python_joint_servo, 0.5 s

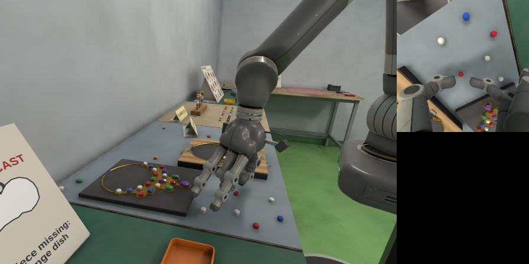R joints -44 13 -5 127 -4 42 -55, 382 286 828, 2 9 -100, 20 98 9, 27, tips 0 -27 158, 30 123 158, 0 24 160, -30 123 158. Torso joints 624. Base. Camera 217 746 1134, 50 -80 -33, -84 -54 5
arm.servo_j([-0.773, 0.227, -0.086, 2.211, -0.072, 0.738, -0.965])
arm.gripper.move(0.027)
arm.move_thumb(0.000, -0.027, 0.158)
arm.move_index(0.030, 0.123, 0.158)
arm.move_middle(0.000, 0.024, 0.160)
arm.move_ring(-0.030, 0.123, 0.158)
torso.move(0.624)
base.move(0.000, 0.000, 0.000)

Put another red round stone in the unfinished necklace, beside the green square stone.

arm.servo_j([-0.801, 0.253, -0.122, 2.217, -0.032, 0.713, -1.003])
arm.gripper.move(0.016)
arm.move_thumb(0.000, -0.021, 0.158)
arm.move_index(0.030, 0.125, 0.156)
arm.move_middle(0.000, 0.018, 0.160)
arm.move_ring(-0.030, 0.124, 0.157)
base.move(0.000, 0.000, 0.001)
